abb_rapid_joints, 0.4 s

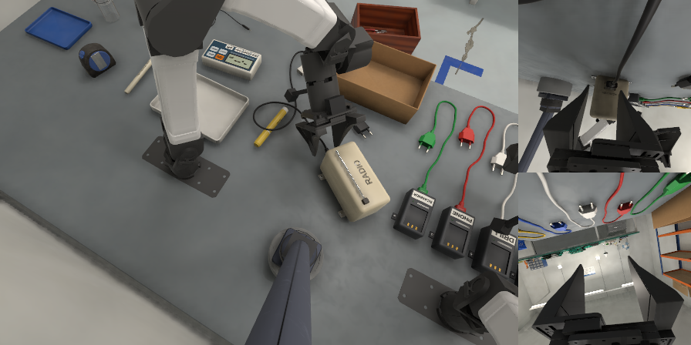R joints -7 -42 159 -4 77 -3, 356 -299 109, 92 12 -38, -11 99 4, 75. L joints 38 10 118 54 43 -93, 231 47 40, -47 -56 -68, 77 -64 0, 50. Camera -102 19 590, 35 20 -91, 49 -87 0
T_ROB_R: MoveAbsJ [-6.9,-41.8,158.9,-4.2,76.8,-2.9], vmax, fine, tool0;
T_ROB_R: g_MoveTo 75.0;
T_ROB_L: MoveAbsJ [37.9,10.0,117.8,54.3,43.1,-92.9], vmax, fine, tool0;
T_ROB_L: g_MoveTo 49.8;

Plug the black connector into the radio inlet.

T_ROB_L: MoveAbsJ [31.6,9.0,109.1,70.9,43.2,-102.4], vmax, fine, tool0;
